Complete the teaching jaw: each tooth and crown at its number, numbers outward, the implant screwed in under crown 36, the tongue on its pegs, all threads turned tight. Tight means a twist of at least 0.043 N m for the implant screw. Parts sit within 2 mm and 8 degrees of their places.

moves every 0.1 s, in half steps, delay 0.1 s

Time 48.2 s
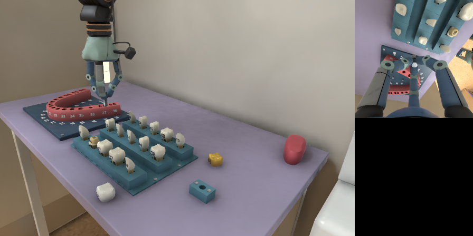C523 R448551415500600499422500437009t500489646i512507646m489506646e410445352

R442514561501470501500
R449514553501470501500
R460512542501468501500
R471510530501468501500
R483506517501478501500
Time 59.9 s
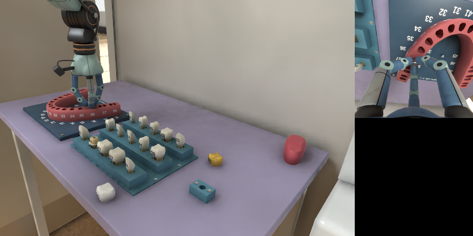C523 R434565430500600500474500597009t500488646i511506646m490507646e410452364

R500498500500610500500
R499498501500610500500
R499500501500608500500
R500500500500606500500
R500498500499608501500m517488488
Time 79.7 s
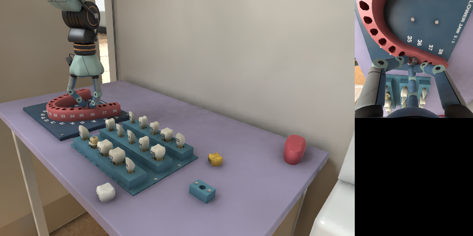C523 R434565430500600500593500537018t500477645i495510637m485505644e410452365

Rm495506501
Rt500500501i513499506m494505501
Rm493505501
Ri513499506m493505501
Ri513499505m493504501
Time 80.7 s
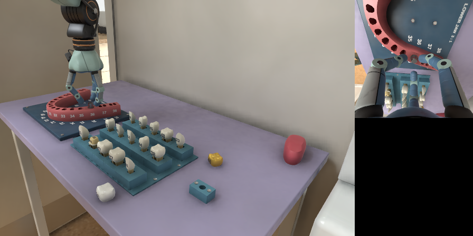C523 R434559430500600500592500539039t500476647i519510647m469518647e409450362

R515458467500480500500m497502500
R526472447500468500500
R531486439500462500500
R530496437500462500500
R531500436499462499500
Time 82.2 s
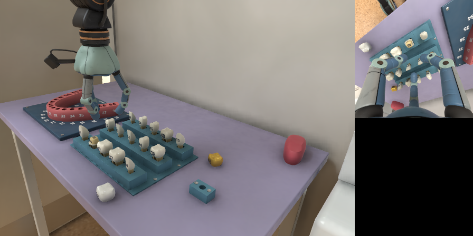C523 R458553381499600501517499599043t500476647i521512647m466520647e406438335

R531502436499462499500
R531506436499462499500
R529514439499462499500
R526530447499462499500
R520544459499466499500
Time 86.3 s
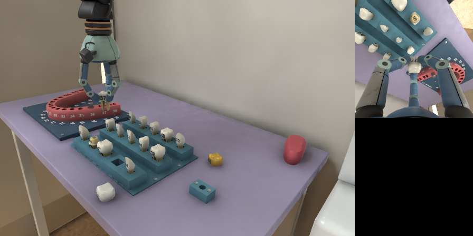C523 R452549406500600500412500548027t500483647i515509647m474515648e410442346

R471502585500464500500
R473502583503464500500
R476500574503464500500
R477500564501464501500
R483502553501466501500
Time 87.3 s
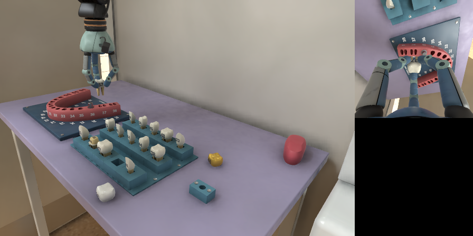C523 R443549433500600501400500499027t500483647i515509647m474515648e411450361

hold
R500500500
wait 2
R500512500500498500500
R500524500500496500500
R501532501500496500500
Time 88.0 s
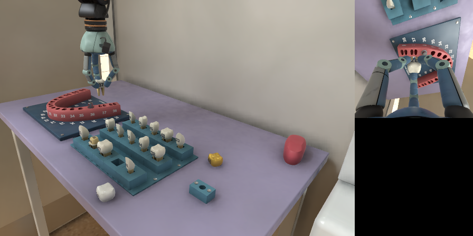C523 R443551433500600500400500498027t500483647i515509647m474515648e412451362

R501534501500496500500
R500536500
R499536499
R500534500500500500500
R500528500
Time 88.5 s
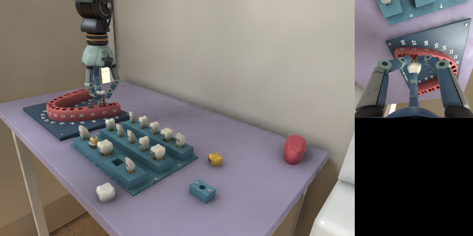C523 R443560433500600500400500496027t500483647i515509647m474515648e413454365

R500522500
R500516500
hold
R500502500
hold
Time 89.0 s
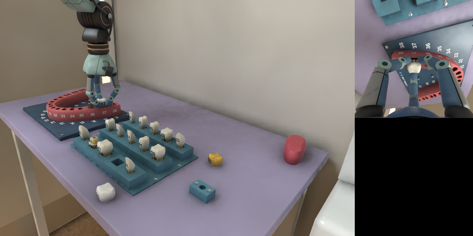C523 R443565433500600500400500496027t500483647i515509647m474515648e414455367

hold
Rt500496499i503502500m495503500
Rm496502500
Rm496502500
Rt500494500i503502500m496503500
Rt500495501i504502500m496502500
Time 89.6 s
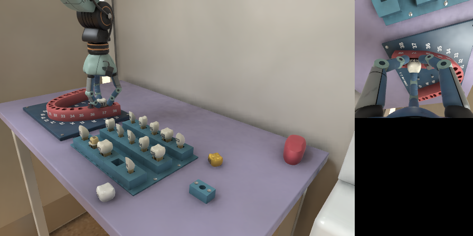C523 R443565433500600500400500496035t500479646i518511647m470517648e414455367

Rt500497501m497502499
hold
Ri501500500
hold
hold
R500484500
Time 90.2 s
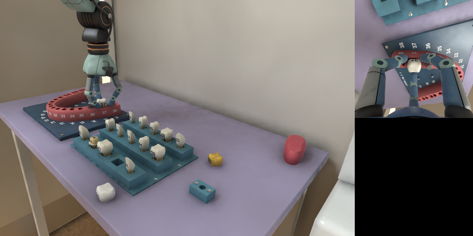C523 R443565433500600500400500496043t500476647i521512647m466519647e414455367

R500468500
R504454496500504500500
R511448488500510500500
R528458477500520500500
R543474464499532501500
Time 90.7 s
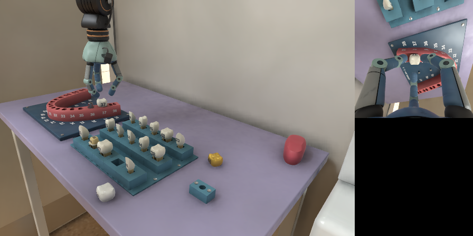C523 R446554430500600501400500504043t500476647i521512647m466519647e413451361

R551490455499536501500
R554496452500538500500
R551500455499538499500
R551500455499538499500
R553500454500538500500
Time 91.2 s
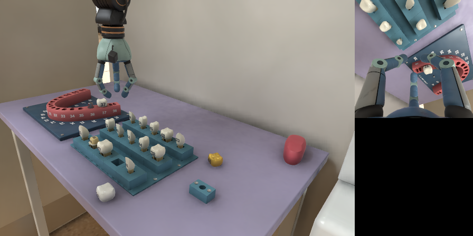C523 R460552418500600500408500539043t500476647i521512647m466519647e417449356

R553500454500536500500
R553500454499536499500
R551500455499536499500
R551500455500536500500
R551500455500538500500
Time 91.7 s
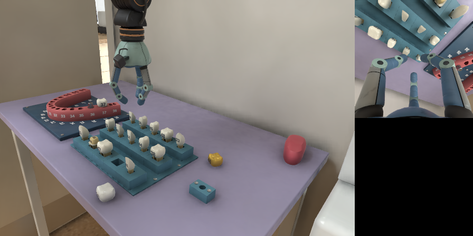C523 R475552405500600501427499568043t500476647i521512647m466519647e421449351

R551502452499538499500
R551502452499536499500
R551506455500536500500
R549514458500538500500
R543532464499538499500
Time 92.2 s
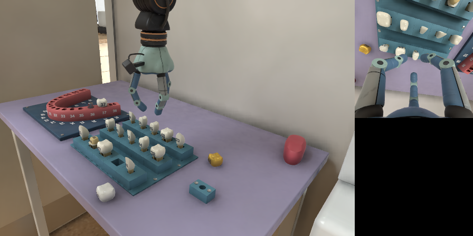C523 R489554393500600501456499590043t500476647i521512647m466519647e427451348

R533546471499534499500
R518552484500520500500
R506550494500508500500
R500540500
R499526501
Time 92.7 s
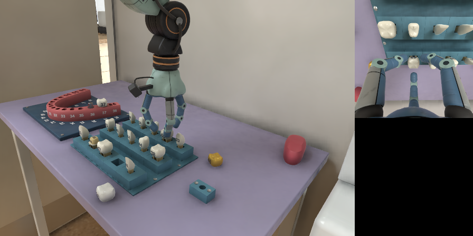C523 R493567389500600500472500596043t500476647i521512647m466519647e433456350

R500512500
hold
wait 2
Rt500505500i497498500m504498500
hold
Rt500506500
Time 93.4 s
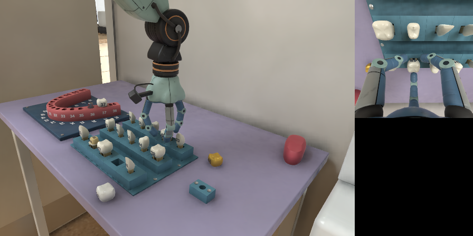C523 R493568389500600500472500596039t500478647i520512647m468519647e434456350

Ri496498500m504498500
Ri496498500m504498500
Rt500501500m504498500
Rm504497500
Rm504497500
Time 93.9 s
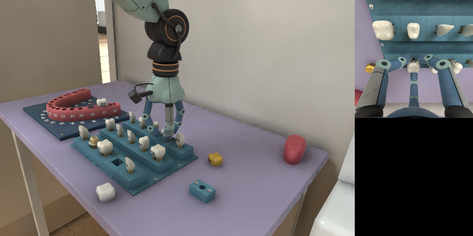C523 R493568389500600500472500596029t500482647i515509647m473516647e434456350

Rm504497500
Rt500502499m504497500
Rt500503499m505497500
Rt500503498i499499499m506496499
R500498500t500504498i498499499m507495498
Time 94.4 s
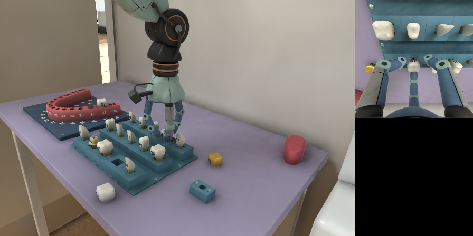C523 R493568389500600501472500596027t500482647i515509647m475515648e434456350

R500486500
R500472500
R500454500500504500500
R497440503500510500500
R485434516500518500500
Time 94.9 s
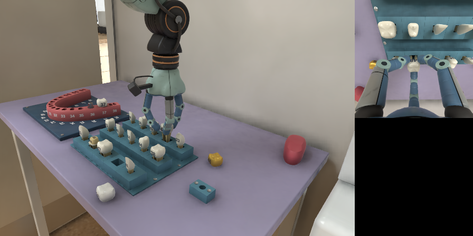C523 R493561389500600501474500596027t500483646i516508647m475515648e430453348

R469436532500524500500
R453456549500528500500
R439478563499528501500
R432492573499528501500
R431498575500528500500
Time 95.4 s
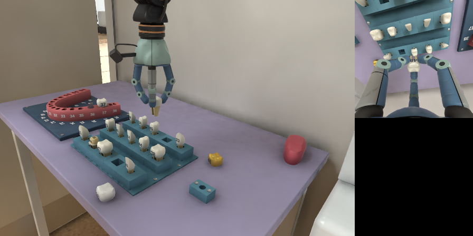C523 R481549401500600500497500600027t500483646i516508647m475515648e422449350

R428500575501528501500
R428500575501528501500
R426502576501528501500
R428502575501526501500
R428500575501526501500
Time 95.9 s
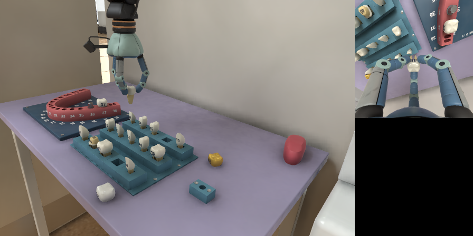C523 R462549422501600500524500597027t500483646i516508647m475515648e416451358

R426500576501528501500
R426500576500528500500
R428502575500528500500
R428502575501528501500
R426500576501528501500
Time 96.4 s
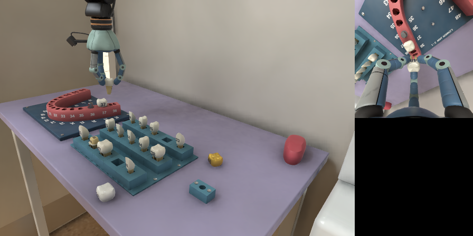C523 R442549442501600500548500588027t500483646i516508647m475515648e411456369

R428500575501528501500
R428502575501528501500
R429502573501528501500
R432500571501528501500
R440500562500526500500
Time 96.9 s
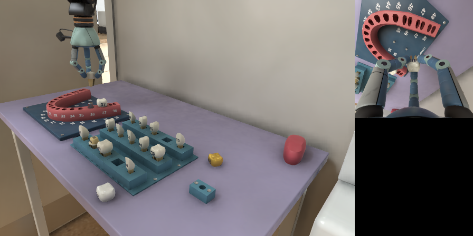C523 R422549463500600500570500572027t500483646i516508647m475515648e404466382

R450502552500526500500
R461502540501528501500
R472500529503526500500
R486500514501516499500
hold
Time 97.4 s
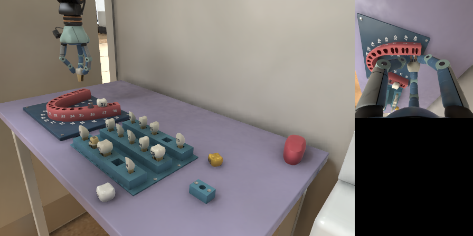C523 R411549474500600500585499552027t500483646i516508647m475515648e400474389

R500500500
hold
hold
R501510501503500500500
R503522503
R503530503503500497500
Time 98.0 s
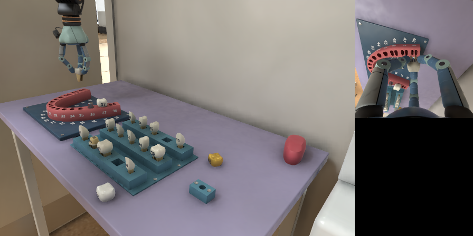C523 R411551475501600501586499552027t500483646i516508647m475515648e400474389

R501536501503500497500
R500536500
R501536499
R500530500
R500528500
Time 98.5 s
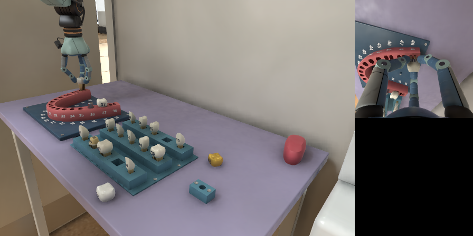C523 R411560475502600502586497552027t500483646i516508647m475515648e400476391

R500522500
R500516500
hold
hold
hold
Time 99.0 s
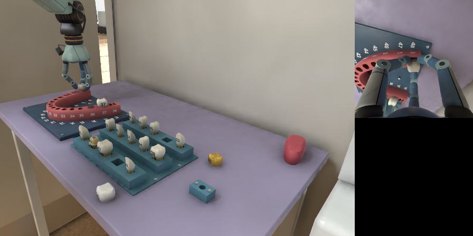C523 R411564475502600503586497552027t500483646i516508647m475515648e400477391

Rt500496499i503502499m495503500
Rm495503501
Rm494503501
Rt500495500i505503500m495503500
Rt500496501i503502501
Rm497502499
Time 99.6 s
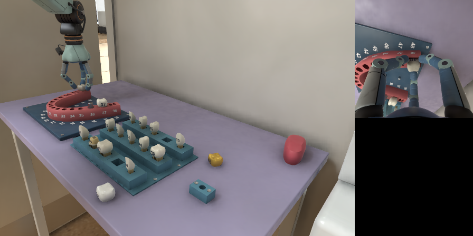C523 R411564475502600503586497552038t500477646i520511646m469518648e400477391

Rt500499501i501501501m497502499
Rm496502499
Rm496502499
Rm495502499
Rm495503500
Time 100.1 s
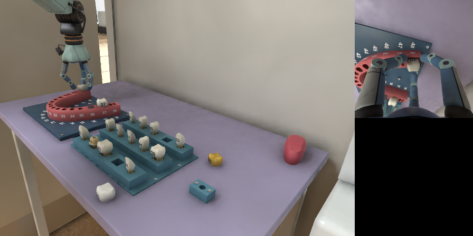C523 R411564475502600503586497552045t500475647i521512647m464521647e400477391

Rm496502500
R500498500t500502500i499499500m506497500
R500484500m511494500
R501468499
R504454493500496500500m511494500
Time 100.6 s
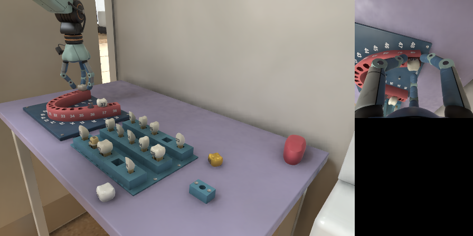C523 R411562475502600503586497552040t500477647i521512647m467519647e400476390

R511448483500490500500m511493500
R523462461500482500500t500503499i496498498m503498498
R537478438499474501500t500499500i499500500m504498500
R549490423497472500500t500499500m503498500
R553496413497470500500i502501501
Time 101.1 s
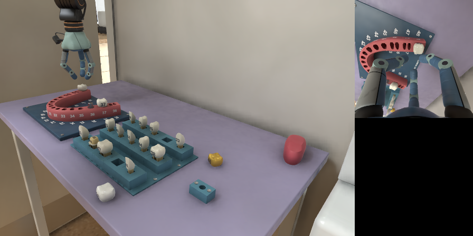C523 R418552465501600503576497565031t500478646i519511646m477514646e404463380

R555498408497470500500
R558500406499470499500
R558500408499472499500
R558500406497472500500
R558500406497470500500
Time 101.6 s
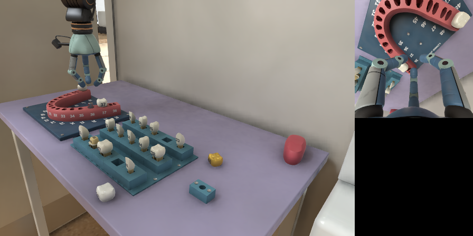C523 R433552439501600502555497583030t500477646i520511647m480511647e409451363

R558500408497470500500
R558498408497470500500
R556500410497472500500
R555506411499470499500
R551514418499470499500
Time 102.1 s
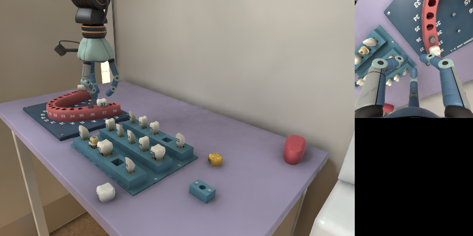C523 R449553414500600501530499595030t500477646i520511647m480511647e411444350

R538530437497472500500
R527544457496474499500
R514552477
R504552493499496499500
R501542499
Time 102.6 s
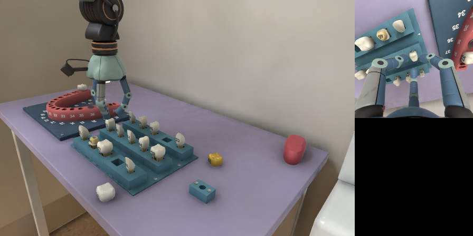C523 R456563402500600500510500599030t500477646i520511647m480511647e415446350

R500528500
R500514500
hold
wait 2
Rt500505500i495498500m505497500
hold
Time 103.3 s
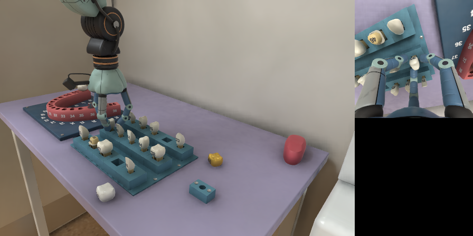C523 R457568401501600500510500600030t500477646i520511647m480511647e417447352

Ri495497500
Rt500505500i495497500m505497500
Rt500501500i499499499m501499499
Rt500503498i495497497m505497497
Rt500506497i491495495m509495495
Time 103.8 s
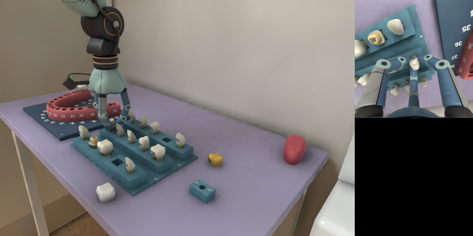C523 R456568401501600500510500600021t500482647i516509647m484509647e417447352

hold
hold
hold
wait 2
R500492500
R500480500
